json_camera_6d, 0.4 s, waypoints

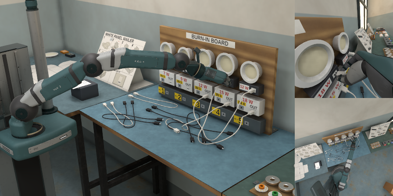R 338 -65 1685, 55 33 77, 74 24 -63, 4, tips 15 33 125, 16 59 126, 7 45 63. Base. Camera 802, -5 -92 -38
{"arm": {"position": [0.338, -0.065, 1.685], "rotation": [0.398, -0.910, 0.113, 0.736, 0.243, -0.631], "gripper": 0.004, "thumb": [0.015, 0.033, 0.125], "index": [0.016, 0.059, 0.126], "middle": [0.007, 0.045, 0.063]}, "base": [0.000, 0.000, 0.000]}

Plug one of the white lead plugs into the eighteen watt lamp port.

{"arm": {"position": [0.339, -0.065, 1.687], "rotation": [0.398, -0.911, 0.113, 0.737, 0.244, -0.631], "gripper": 0.000, "thumb": [0.017, 0.044, 0.121], "index": [0.017, 0.047, 0.122], "middle": [0.007, 0.045, 0.064]}, "base": [0.000, 0.000, 0.000]}
